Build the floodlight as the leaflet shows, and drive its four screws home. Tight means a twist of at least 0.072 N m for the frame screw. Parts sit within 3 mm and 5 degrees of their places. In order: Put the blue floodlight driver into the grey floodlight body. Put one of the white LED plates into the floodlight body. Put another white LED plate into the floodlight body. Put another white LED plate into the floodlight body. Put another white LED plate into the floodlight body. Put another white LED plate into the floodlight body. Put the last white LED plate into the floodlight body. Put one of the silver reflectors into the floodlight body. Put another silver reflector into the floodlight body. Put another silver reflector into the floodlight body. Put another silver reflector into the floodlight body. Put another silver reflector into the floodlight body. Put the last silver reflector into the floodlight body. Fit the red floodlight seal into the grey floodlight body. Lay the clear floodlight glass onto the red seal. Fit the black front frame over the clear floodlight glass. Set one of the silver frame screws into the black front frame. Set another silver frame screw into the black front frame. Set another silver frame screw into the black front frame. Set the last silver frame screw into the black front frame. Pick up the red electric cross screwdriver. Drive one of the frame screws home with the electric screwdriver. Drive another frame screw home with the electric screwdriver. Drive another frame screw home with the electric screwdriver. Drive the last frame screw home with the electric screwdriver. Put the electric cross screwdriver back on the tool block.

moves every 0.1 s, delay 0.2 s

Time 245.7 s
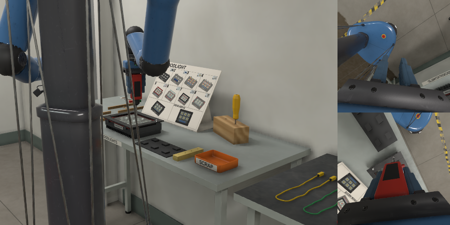C515 R465590667500600499406500465046e487548593 L402614615500600500510500600028e386538539

hold
hold
R501508499
hold
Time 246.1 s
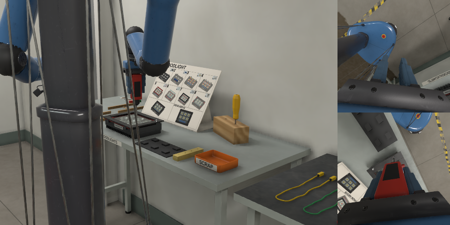C515 R465590667500600499406500465046e487548593 L402614615500600500510500600028e386538539

R500508500
R500508500
hold
hold
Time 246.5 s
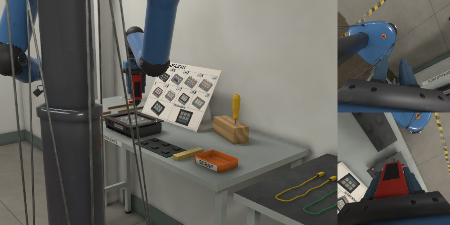C515 R465590667500600499406500465046e487548593 L402614615500600500510500600028e386538539

hold
hold
hold
hold
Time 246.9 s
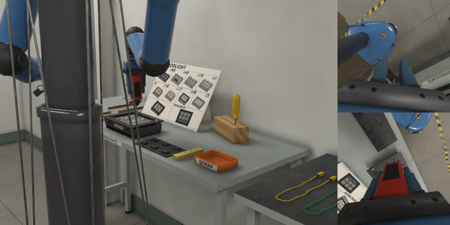C515 R465590667500600499406500465046e487548593 L402614615500600500510500600028e386538539

hold
R501508499
hold
R501509499
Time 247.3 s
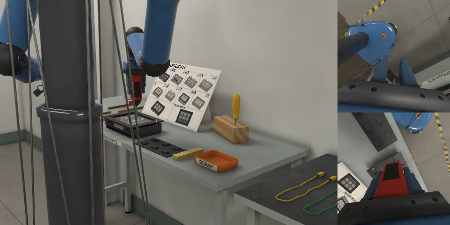C515 R465590667500600500406500465046e487548592 L402614615500600500510500600028e386538539

hold
R500508500
hold
hold
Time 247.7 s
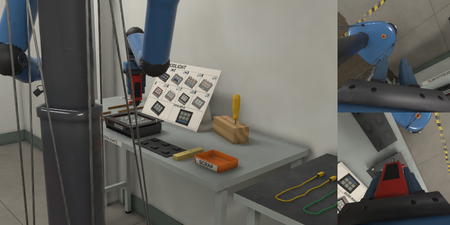C515 R465591667500600500406500465046e487548592 L402614615500600500510500600028e386538539

R501509500
hold
hold
hold
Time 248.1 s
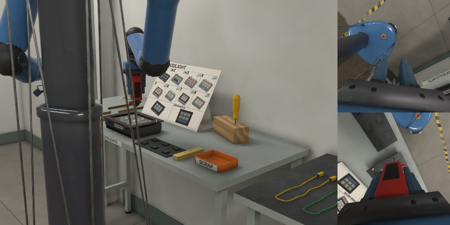C515 R465591667500600499407499464046e487548593 L402614615500600500510500600028e386538539

hold
hold
R501508500
hold
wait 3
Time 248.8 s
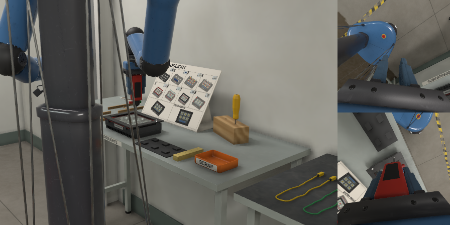C515 R465591667500600499407499463046e487548592 L402614615500600500510500600028e386538539

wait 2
R501506499500501500500
R501503499500499500500
R500499499
R500495500
R500489500
R502483501
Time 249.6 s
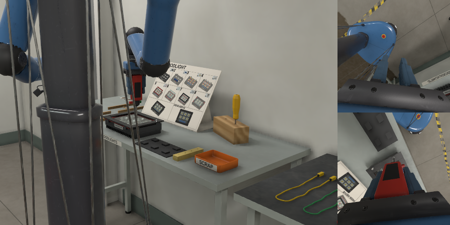C515 R465591667500600500407499462046e488548592 L402614615500600500510500600028e386538539

R509486506
R517491513500501500500
R528496523
R536498530500502500500
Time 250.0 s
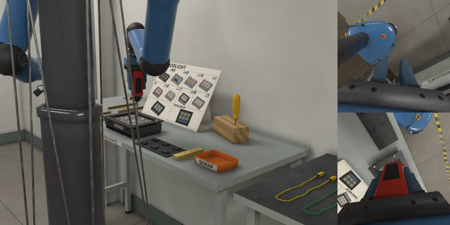C515 R468585669500600499407499463046e488547595 L402614615500600500510500600028e386538539

R535499528
R528499522500501499500
R518501513
R508502506
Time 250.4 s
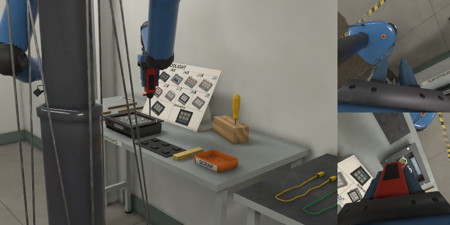C515 R484585682500600499406499465046e493542604 L402614615500600500510500600028e386538539

R502501502
hold
hold
hold
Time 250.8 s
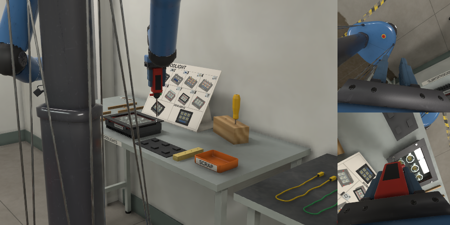C515 R486586684500600499406500465046e493541606 L402614615500600500510500600028e386538539

R500504501
R500508501
R500507501
R500503500
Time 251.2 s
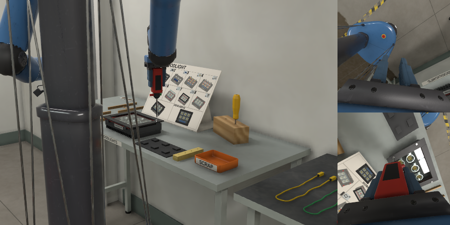C515 R486588684500600499406500465046e493541606 L402614615500600500510500600028e386538539

R500501500
R500501500
R501501499
hold
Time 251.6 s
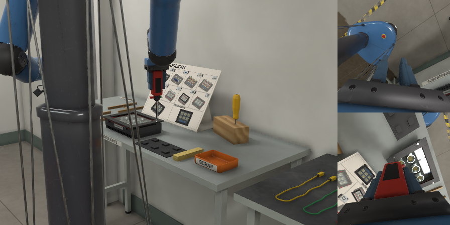C515 R486589684500600499406500465046e494541606 L402614615500600500510500600028e386538539

hold
hold
R500502499
R500505499
R500507499
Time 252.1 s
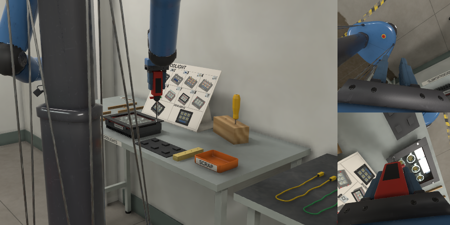C515 R486589684500600500406499465046e494541606 L402614615500600500510500600028e386538539

hold
R501508500
R501509500
hold
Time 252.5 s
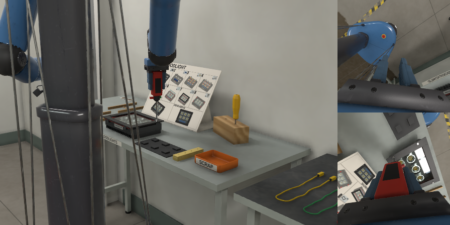C515 R486590684500600499406500465046e494541606 L402614615500600500510500600028e386538539

hold
R501509499
hold
R501509499
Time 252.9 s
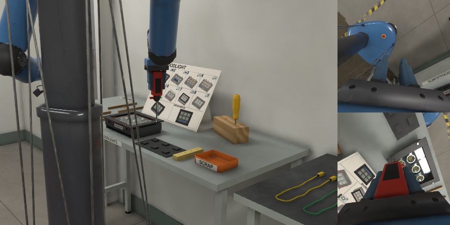C515 R486590684500600499406500465046e494541606 L402614615500600500510500600028e386538539

hold
R501510499
hold
hold
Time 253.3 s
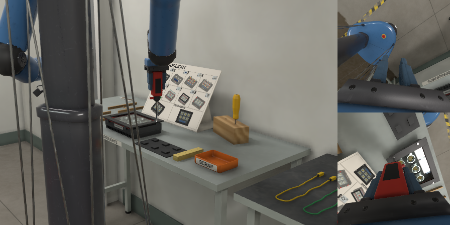C515 R486590684500600499406500465046e494541606 L402614615500600500510500600028e386538539

hold
hold
hold
hold
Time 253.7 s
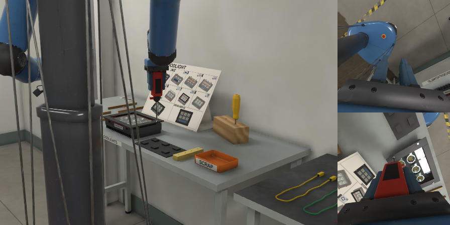C515 R486590684500600500406500465046e494541606 L402614615500600500510500600028e386538539

hold
hold
hold
hold
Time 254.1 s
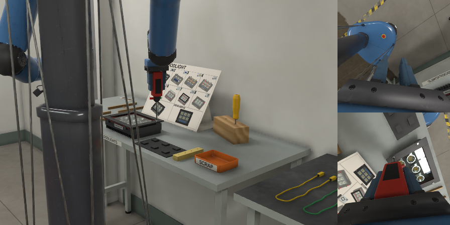C515 R486590684500600500406500465046e494541606 L402614615500600500510500600028e386538539

hold
R501509499
hold
R501509499
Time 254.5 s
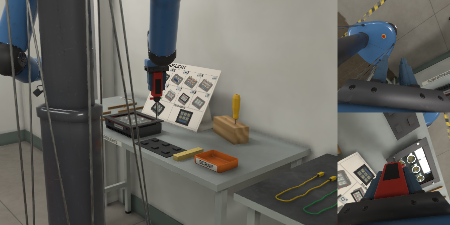C515 R486590684500600500406500465046e494541606 L402614615500600500510500600028e386538539

hold
hold
hold
hold
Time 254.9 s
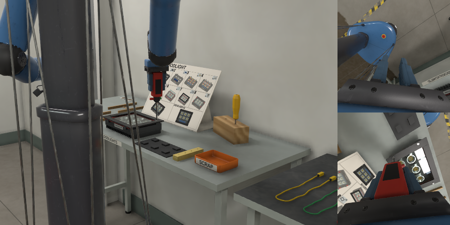C515 R486591684500600500407500465046e494541606 L402614615500600500510500600028e386538539

hold
hold
hold
R501509499
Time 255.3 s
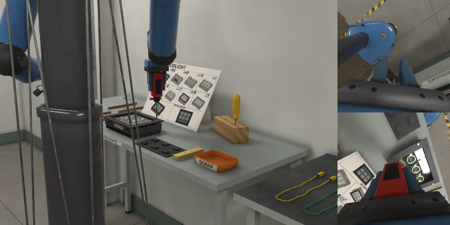C515 R486591684500600500407500463046e494541606 L402614615500600500510500600028e386538539

hold
hold
hold
hold
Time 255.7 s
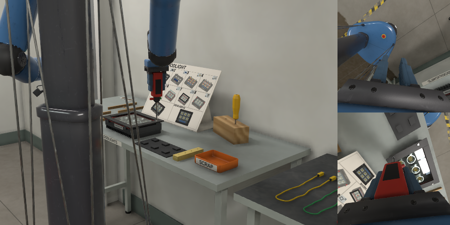C515 R486591684500600500407500464046e494541606 L402614615500600500510500600028e386538539

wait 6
R501506499499501500500
R501504499499499500500
R501500499
R501495499
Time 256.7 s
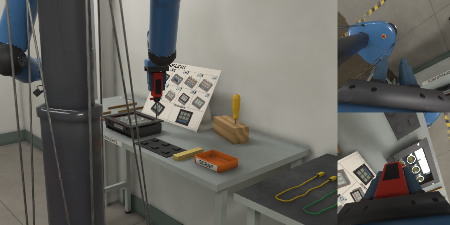C515 R486591684500600500407499463046e494541605 L402614615500600500510500600028e386538539

R501489499
R502484499
R512486499
R525490499
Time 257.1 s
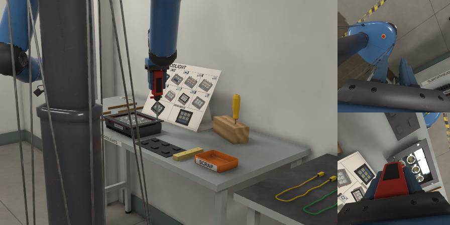C515 R487587684500600499407499463046e494541606 L402614615500600500510500600028e386538539

R540495499
R552498499500501500500
R557498499
R557497499500501499500
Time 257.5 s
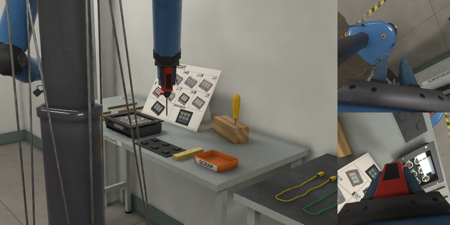C515 R503585684499600499407499464046e500541606 L402614615500600500510500600028e386538539

R556497498500501499500
R555498498
R555498498500501500500
R556497498
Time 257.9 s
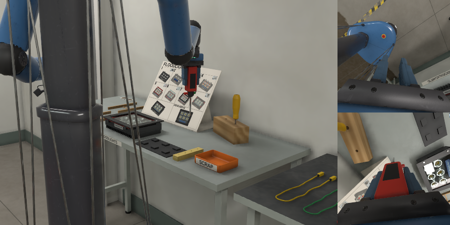C515 R529584683500600499406499465046e511539607 L402614615500600500510500600028e386538539

R555498498500501499500
R552498499
R542498499
R531498499
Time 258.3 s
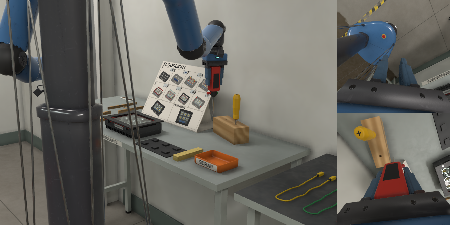C515 R553584683500600498406499466046e522534610 L402614615500600500510500600028e386538539

R517500499
R507501499500501500500
R501501500
hold
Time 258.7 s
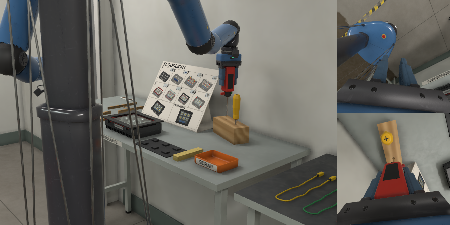C515 R562585682500600498406499466046e527531612 L402614615500600500510500600028e386538539

hold
hold
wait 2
R499499499
hold
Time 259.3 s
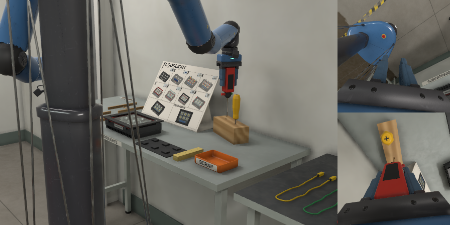C515 R562585682500600498406499467046e527531612 L402614615500600500510500600028e386538539

R499498500
R499498500
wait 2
R499503502501499499500
R498506503501498499500
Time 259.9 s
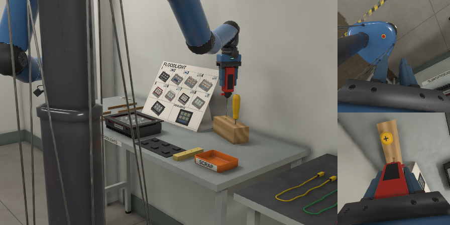C515 R562585682500600498406499467046e527531612 L402614615500600500510500600028e386538539

R498505502
R499503501
R500503500
R500503499
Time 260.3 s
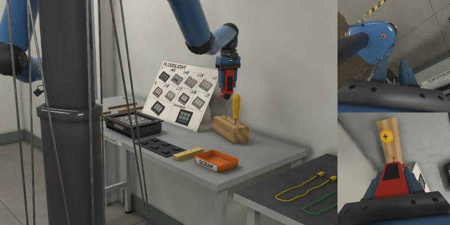C515 R562587683501600499406500465046e526531612 L402614615500600500510500600028e386538539

hold
hold
hold
R499507500
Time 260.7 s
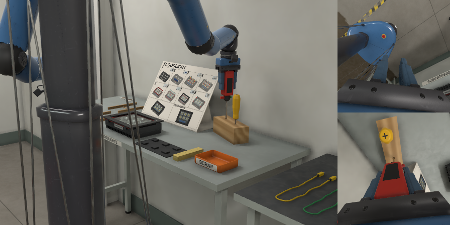C515 R562589683500600499406500465046e526531612 L402614615500600500510500600028e386538539

R500516500
R500521499
R500521499
R500519499
